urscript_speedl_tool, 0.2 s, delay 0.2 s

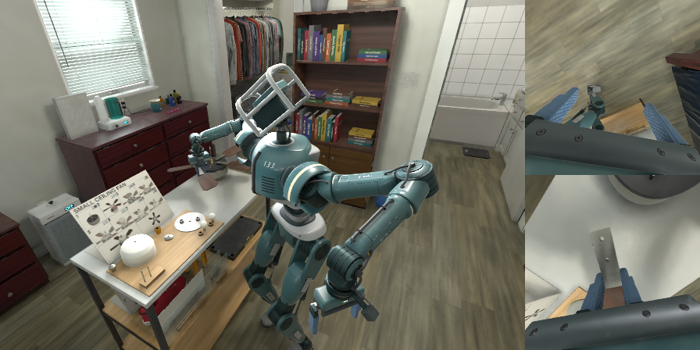R -379 753 1375, 0 100 1, 88 -1 47, 26. L 160 675 427, -1 100 0, -94 -1 -34, 110. Base. Camera 906, -2 49 87, 100 4 0

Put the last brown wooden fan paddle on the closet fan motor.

speedl(in_tool([0.168, 0.082, 0.002, 0.00, -0.02, 0.74]), a=5) # right
rq_move(253) # right
speedl(in_tool([0.000, 0.000, 0.000, 0.00, 0.00, 0.00]), a=5) # left
rq_move(0) # left
set_base([0.000, 0.000, 0.00])
